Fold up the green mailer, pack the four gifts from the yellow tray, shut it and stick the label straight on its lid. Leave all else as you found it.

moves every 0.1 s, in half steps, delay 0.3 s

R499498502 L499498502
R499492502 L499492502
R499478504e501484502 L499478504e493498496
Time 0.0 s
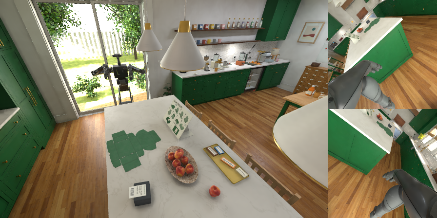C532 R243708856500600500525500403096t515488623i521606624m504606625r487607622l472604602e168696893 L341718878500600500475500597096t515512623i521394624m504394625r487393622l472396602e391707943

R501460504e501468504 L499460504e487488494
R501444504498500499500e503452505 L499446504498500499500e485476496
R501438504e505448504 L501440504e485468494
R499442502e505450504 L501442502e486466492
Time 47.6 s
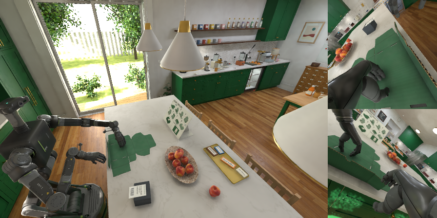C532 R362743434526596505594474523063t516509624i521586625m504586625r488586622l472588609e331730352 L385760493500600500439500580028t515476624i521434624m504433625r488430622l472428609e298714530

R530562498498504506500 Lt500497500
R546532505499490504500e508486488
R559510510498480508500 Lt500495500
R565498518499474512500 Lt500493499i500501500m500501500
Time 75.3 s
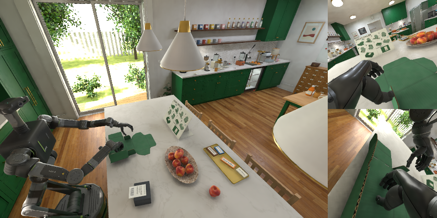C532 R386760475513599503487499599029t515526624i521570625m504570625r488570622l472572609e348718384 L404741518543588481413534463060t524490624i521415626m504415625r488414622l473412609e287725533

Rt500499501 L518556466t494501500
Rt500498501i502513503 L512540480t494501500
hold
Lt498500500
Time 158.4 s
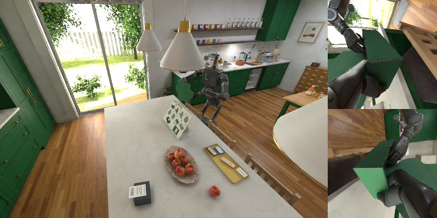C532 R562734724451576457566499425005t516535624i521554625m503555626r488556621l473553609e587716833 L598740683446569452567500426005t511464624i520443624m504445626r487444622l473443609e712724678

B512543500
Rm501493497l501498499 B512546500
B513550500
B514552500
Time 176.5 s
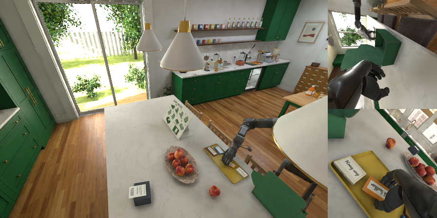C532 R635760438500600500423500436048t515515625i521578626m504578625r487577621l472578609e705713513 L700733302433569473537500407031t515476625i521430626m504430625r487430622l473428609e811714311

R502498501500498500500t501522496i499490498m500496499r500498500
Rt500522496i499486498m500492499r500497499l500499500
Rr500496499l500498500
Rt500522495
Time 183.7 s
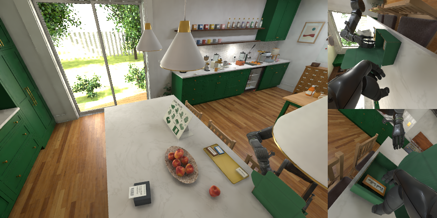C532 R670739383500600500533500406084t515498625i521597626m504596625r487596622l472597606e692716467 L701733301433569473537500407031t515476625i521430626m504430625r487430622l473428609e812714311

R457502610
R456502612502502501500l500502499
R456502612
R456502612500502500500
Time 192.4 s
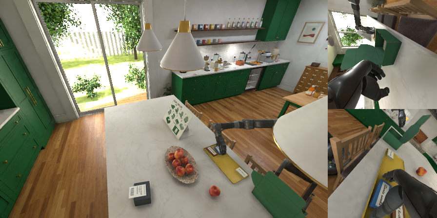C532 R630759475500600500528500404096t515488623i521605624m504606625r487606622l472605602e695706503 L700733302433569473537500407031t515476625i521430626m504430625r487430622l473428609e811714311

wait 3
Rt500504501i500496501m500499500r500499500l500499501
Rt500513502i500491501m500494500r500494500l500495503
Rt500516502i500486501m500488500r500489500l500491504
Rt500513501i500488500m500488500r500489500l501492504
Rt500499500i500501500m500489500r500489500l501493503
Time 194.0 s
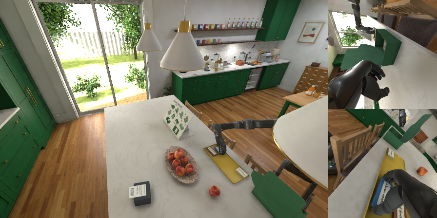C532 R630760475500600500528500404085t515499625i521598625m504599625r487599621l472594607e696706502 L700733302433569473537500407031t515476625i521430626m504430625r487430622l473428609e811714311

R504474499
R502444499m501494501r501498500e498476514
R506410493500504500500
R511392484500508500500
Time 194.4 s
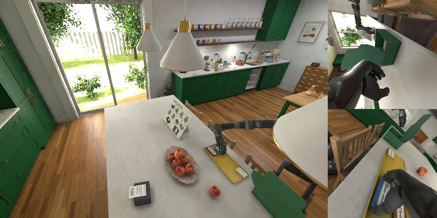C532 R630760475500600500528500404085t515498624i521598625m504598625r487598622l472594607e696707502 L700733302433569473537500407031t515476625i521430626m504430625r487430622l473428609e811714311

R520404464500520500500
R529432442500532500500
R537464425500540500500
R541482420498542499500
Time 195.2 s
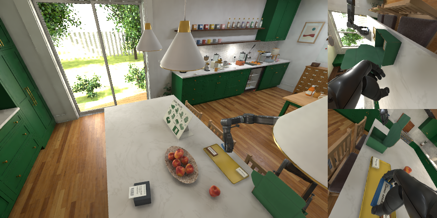C532 R638737459500600501499501400085t515498624i521598625m504599626r488599622l472594607e702700516 L701733302433569473537500407031t515476625i521430626m504430625r487430622l473428609e811714311

R542496418499544502500
R542496418500544500500
R539496420498544499500
R539496420498544499500
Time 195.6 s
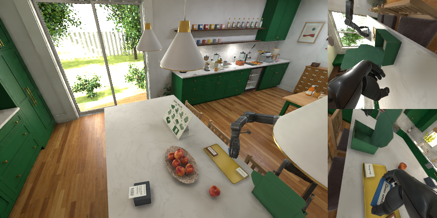C532 R645737443500600500470500405085t515498624i521598625m504599626r488599622l472594607e704698520 L700734302433569473537500407031t515476625i521430626m504430625r487430622l473428609e811714311

R540494416500544500500
R543494414500544500500
R544494409499544502500
R546496401499544502500
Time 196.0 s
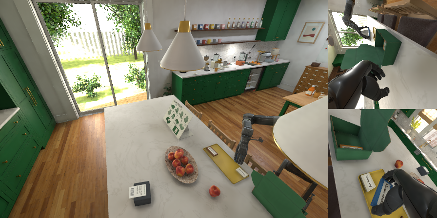C532 R652737428501600500444501417085t515498624i521598625m504599626r488599622l472594607e702702516 L700734302433569473537500407031t515476625i521430626m504430625r487430622l473428609e811714311

R547496391499540502500
R548496387500536500500m499494500r500497501
R547496384500530500500
R547498384500526500500
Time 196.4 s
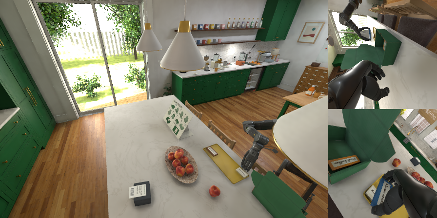C532 R660736410500600500423500436085t515498624i521598625m504599626r488599622l472594607e697712501 L700733302433569473537499407031t515476625i521430626m504430625r487430622l473428609e811714311

R545498382499520502500
R545500382499516502500
R543500383500512500500
R542500385500510500500
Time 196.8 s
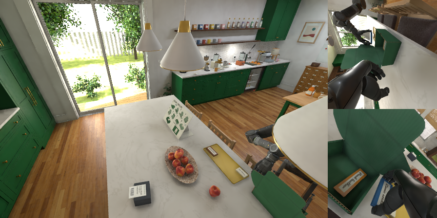C532 R668736388501600500412501453085t515498624i521598625m504598625r487599622l472594607e694720475 L700734301433569473537500407031t515476625i521430626m504430625r487430622l473428609e811714311

R542500385500510500500e525484382
R542500385499510502500e525472387
R536518402499510502500e520470412
R527544426498508501500e522488442
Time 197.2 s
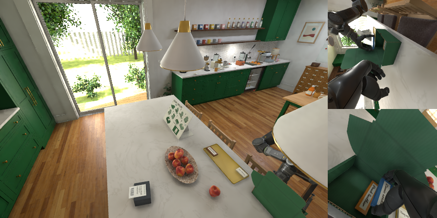C532 R676737365501600500408501460085t515498624i521598625m504598625r487599622l472594607e697721450 L701734301433569473537500407031t515476625i521430626m504430625r487430622l473428609e811714311

R515572463e521514477
R508590488498502499500
R501590502
R499574504
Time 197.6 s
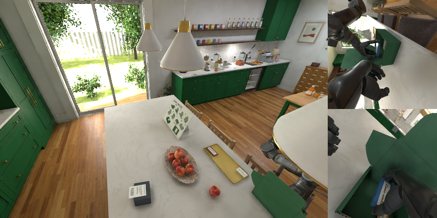C532 R683742347500600500406500466085t515498624i521598625m504598625r487599622l472594607e701716432 L701734301433569473537500407031t515476625i521430626m504430625r487430622l473428609e812714311

R501544504t499523501i500485502m501495500r500498500
R501520502
hold
hold
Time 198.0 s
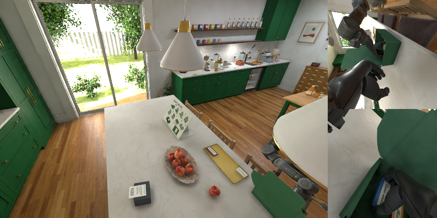C532 R683758346500600500406500466085t515498624i521598625m504598625r487599622l472594607e705722433 L701734301433569473537500407031t515476625i521430626m504430625r487430622l473428609e812714311

hold
Rt502523500
hold
R498498506
R496498507
hold
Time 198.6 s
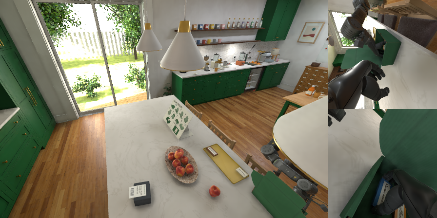C532 R683760346500600500406500466085t514498624i522597625m504599625r487599622l472594607e706724433 L701734301433569473537500407031t515476625i521430626m504430625r487430622l473428609e812714311

hold
hold
Rt500513501i499492501m500497500r500498500
Rt500501500i500499500m500499500r500499500
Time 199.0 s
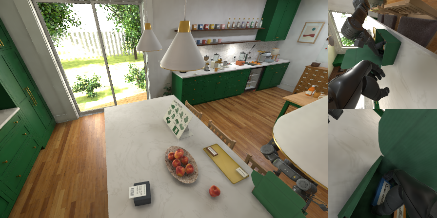C532 R682760346500600500406500467085t515498624i522598625m504599625r487599622l472594607e705724434 L701734301433569473537500407031t515476625i521430626m504430625r487430622l473428609e812714311

Rt500499500i500501500m500501500r500501500l500501500
Rt500499500i500502500m500502500r500502500l500502499
Rt500499500i500502500m500503500r500503500l500502499
Rt500498500i500502500m500503500r500504500l500503499
Rt500493500i500504500m500507500r500506500l500507497
Rt500494500i500503500m500507500r500503500l500508496
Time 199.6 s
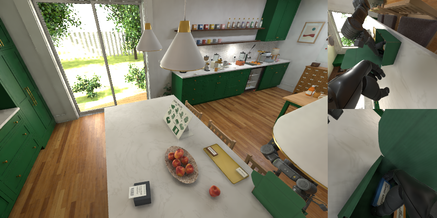C532 R682760346500600500406500466089t515496624i522600625m504600625r487600622l472595607e705724434 L701734301433569473537500407031t515476625i521430626m504430625r487430622l473428609e812714311

Rt500497500m500506500r500501500l500506497
Rm500504499r500499500
Ri499499500r500499500l500501499
hold
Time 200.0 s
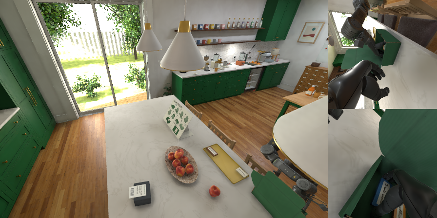C532 R682760346500600500406500466096t515489623i522604625m504606626r487606622l472601604e705724434 L701734301433569473537500407031t515476625i521430626m504430625r487430622l473428609e812714311

R501480502m499501499
R501440502l500499501
R499404502l500498501
R499388502m500499500l500499501e478450481
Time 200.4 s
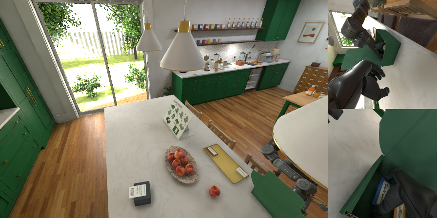C532 R682760346500600500406500467096t515490624i521603625m504608625r487604622l472603603e705724434 L701734301433569473537500407031t515476625i521430626m504430625r487430622l473428609e812714311

R501406502l500501500
R501446504m501498501
R501482504m500497501
Rm500496501
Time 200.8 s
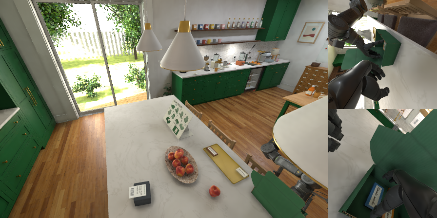C532 R682743346500600500406500467096t515490624i521603625m503608625r487604622l472602604e703718432 L701733301433569473537500407031t515476625i521430626m504430625r487430622l473428609e812714311

R499498502
R498500506t500502501i500496501r500498500l500498501
R489498540t500507501i500493501m500494500r500493500l500496502
R474496580500498500500t500512501m500489500r500489500l500496502
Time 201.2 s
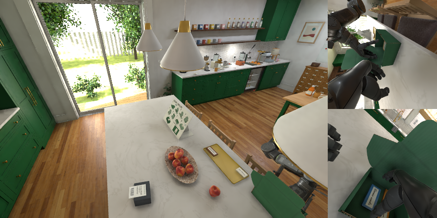C532 R682738346500600500406500466096t515490624i521603625m504605626r487604622l472601604e701715431 L701734301433569473537500407031t515476625i521430626m504430625r487430622l473428609e812714311

R463496610t500510500i500496500m500489500r500490500l500495502
R461496616i500497500m500496500r500496500
R462496614500498500500i500497500m500497500r500498500e472506606
R463496610t500496499i500497500e476498608
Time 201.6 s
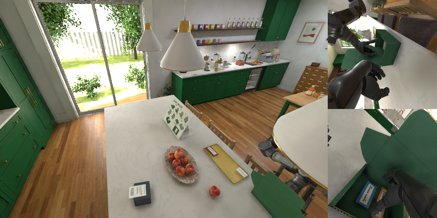C532 R679738355500600500406500466084t515498625i521596626m504596626r487596622l473596606e699717436 L701734301433569473537500407031t515476625i521430626m504430625r487430622l473428609e812714311

R463496610t500499500i501500500m500499500l499503499
R463496610501498498500t500507500i500497500m500498499
R459496611t500500499i500501500m500500499
R455498610500498500500t500505500i500496500m500498500
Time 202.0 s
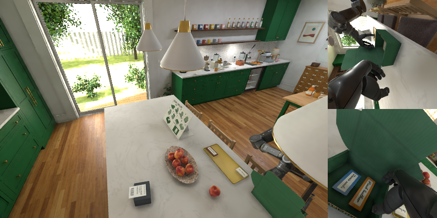C532 R672738377500600500406499465077t515501625i521593626m504592626r487592622l473590609e694719457 L701734301433569473537500407031t515476625i521430626m504430625r487430622l473428609e812714311

R451498607502498501500t500497500i500499500m500501501
R448500604i500499500
R445500601500498500500m500501500
R439502599500498500500e516458598
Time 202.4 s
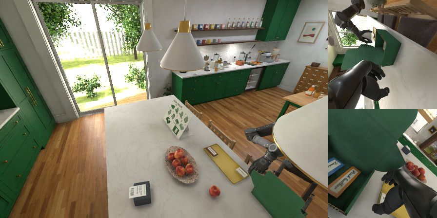C532 R665738395500600499407500464073t515504624i521592626m504591625r487592622l473592608e693717479 L701733301433569473537500407031t515476625i521430626m504430625r487430622l473428609e812714311

R436504596500498500500
R432504595500498500500
R430504593
R429502592500498500500
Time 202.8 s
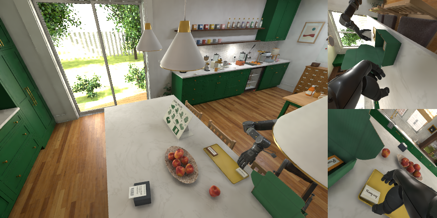C532 R652738417500600500407500462074t515503625i521591626m504591625r487592622l473593608e696711498 L701733302433569473537500407031t515476625i521430626m504430625r487430622l473428609e811714311

R431504591
R431504591
R431504591499498502500
R431504591
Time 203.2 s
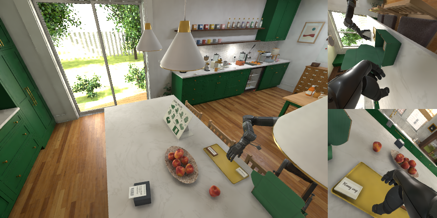C532 R639740435501600500408501461074t515502625i521591626m504591625r487592622l473593608e700703511 L700733302433569473537500407031t515476625i521430626m504430625r487430622l473428609e811714311

R430504593
R429502590500498500500
R431504591
R435504586
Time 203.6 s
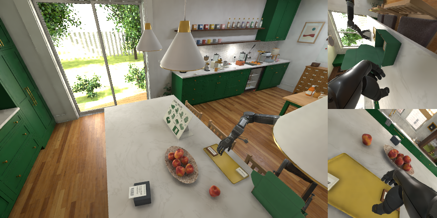C532 R625741452501600500408500460074t515502625i521591626m504591625r487592622l473593608e702697518 L700733302433569473537500407031t515476625i521430626m504430625r487430622l473428609e811714311

R456502560501500502500
hold
R499496504
hold
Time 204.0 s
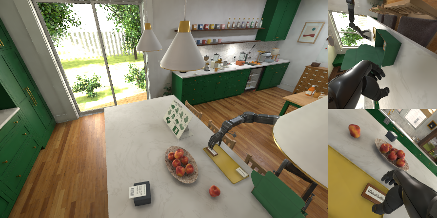C532 R611742470501600499409501459074t515502625i521591626m504591625r487592622l473593608e702697517 L700733302433569473537500407031t515476625i521430626m504430625r487430622l473428609e811714311

hold
R501524498500498500500i500502500r500498500l500499500
R497550495t500505500i500499500m500498500
R498564493t500501500i500499500
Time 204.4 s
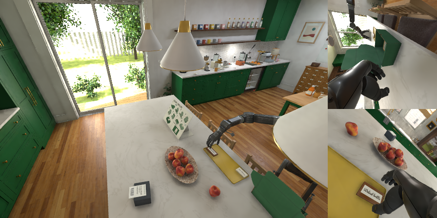C532 R610742471500600500409500459074t515502625i521591626m504591625r487592622l473593608e701697517 L701733302433569473537500407031t515476625i521430626m504430625r487430622l473428609e811714311

R497556495t500503500i500499500
R501544496t500511500i500494500m500496500
R504534499t500499500i500501500m500499500
R510518501i500500499m500501500
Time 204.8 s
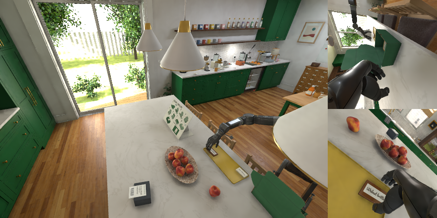C532 R609752470501600500409500458071t515505625i521591626m504590625r487590622l473588609e701701515 L700734302433569473537499407031t515476625i521430626m504430625r487430622l473428609e811714311

R513506504m500502500
R511498505
R508496502500498500500
R504504501
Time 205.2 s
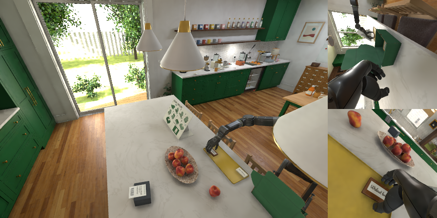C532 R610758470500600500409500458069t515505625i521590625m504589625r487590622l474588609e701704514 L700733302433569473537500407031t515476625i521430626m504430625r487430622l473428609e811714311

R502510501
hold
R504502499
R504498499
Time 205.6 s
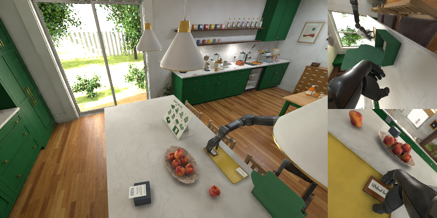C532 R610759471500600500410500457071t515504625i521590625m504589625r487590622l474588609e702703515 L701733302433569473537500407031t515476625i521430626m504430625r487430622l473428609e811714311

hold
hold
hold
hold
R505498497
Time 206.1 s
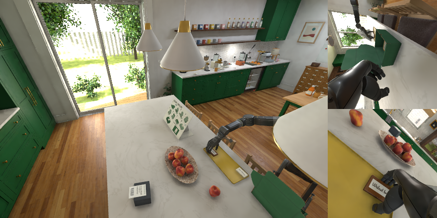C532 R610760471500600500410500457071t515504625i521590625m504590625r487590622l474588609e702704515 L701733302433569473537500407031t515476625i521430626m504430625r487430622l473428609e811714311

hold
R505498497
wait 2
Rt500504500i500493501m500494500r500495500l499497500
Rt500509500i500487501m500489500r500489500l499492500
Rt500510500i500487500m500488500r500488500l499492499
Rt500510500i500503500m500488500r500488500
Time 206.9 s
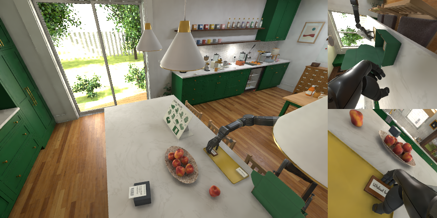C532 R611760470500600500410500457071t515504625i521590625m504590625r487590622l474588609e702704515 L700733302433569473537500407031t515476625i521430626m504430625r487430622l473428609e811714311

Rt500504500m500495500r500495500l500494499
Ri500497500m501500500r500499500l500497500
Rt500513498i500488499m500499499r500498499
Rt500521497i500483498m500496499
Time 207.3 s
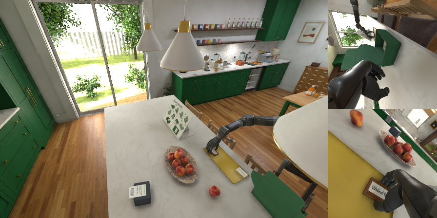C532 R611760470500600500410500457053t515511625i521579626m504579625r487579622l473579609e702704515 L700733302433569473537500407031t515476625i521430626m504430625r487430622l473428609e811714311

Rt500521496
Rt500522496i500486498m500491498l500498500
Rl500497500
hold
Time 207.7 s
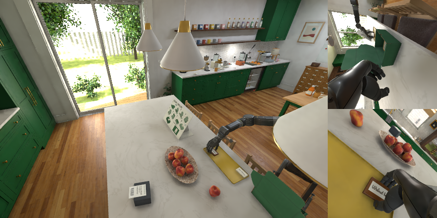C532 R611760470500600500410500457051t516513625i521578625m504579625r487579622l473575609e702704515 L701733302433569473537500407031t515476625i521430626m504430625r487430622l473428609e811714311

R502482499m501492499
R502456499
R505420497
R508394492499496502500e496456515
R521396477500486500500
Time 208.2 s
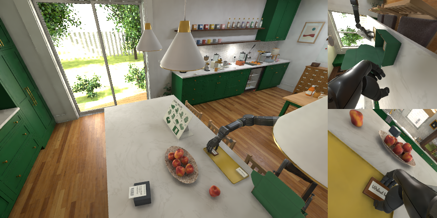C532 R611760470501600500410501457050t516513624i521578625m504578625r487578622l473573609e702704515 L700733302433569473537500407031t515476625i521430626m504430625r487430622l473428609e811714311

R538422454500472500500
R553454438500462500500
R557476429500458500500
R557490431500458500500t499522496r501497500
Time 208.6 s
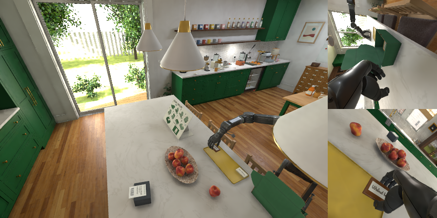C532 R612743469500600500411500454050t516513624i521577625m504578626r487578622l473573609e702697518 L700733302433569473537500407031t515476625i521430626m504430625r487430622l473428609e811714311

R557494429498458499500
R559496431498458499500
R559496431500458500500
R557494431500458500500
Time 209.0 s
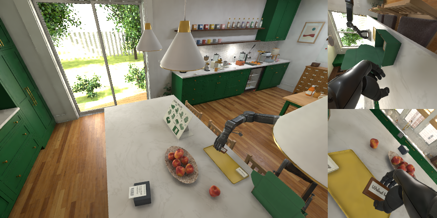C532 R622737456500600500426500433050t516513624i521577625m504578626r487578622l473573609e702696518 L700734302433569473537500407031t515476625i521430626m504430625r487430622l473428609e811714311

R557494429500458500500
R557494429499458498500
R557496431500458500500
R557496429500458500500
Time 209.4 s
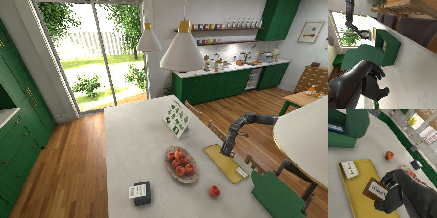C532 R632737443500600500447500415050t515513624i522577625m504578626r488579622l473573609e701699515 L700733302433569473537500407031t515476625i521430626m504430625r487430622l473428609e811714311

R557496431500460500500
R560494427500458500500
R560494425500458500500
R560494419498458499500
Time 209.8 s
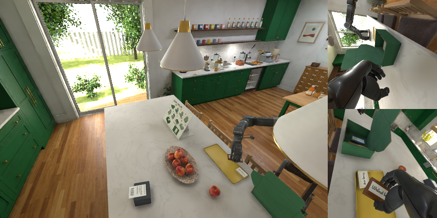C532 R642737429500600500473500404050t515513624i522577625m504578626r488579622l473573609e698703509 L700733302433569473537500407031t515476625i521430626m504430625r487430622l473428609e811714311

R562496411499460498500
R562496405500462500500
R560498398500466500500
R556498395500472500500e484510410
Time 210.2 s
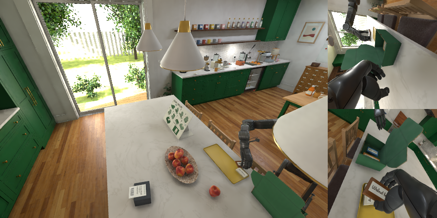C532 R653736415500600500501500400050t515513624i522577625m504578626r488579622l473573609e694708499 L700733302433569473537499407031t515476625i521430626m504430625r487430622l473428609e811714311

R553500392500480500500
R547500391499486502500
R546500388498490499500
R539510397498494499500t501523496i499488498m500492498
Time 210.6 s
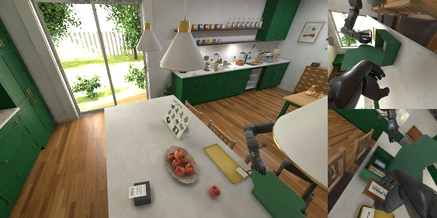C532 R664736396501600500524500403050t515513624i522577625m504578626r488579622l473573609e691711483 L700733301433569473537500407031t515476625i521430626m504430625r487430622l473428609e811714311

R533528412498496499500
R523554440499496502500
R514576473
R505582495
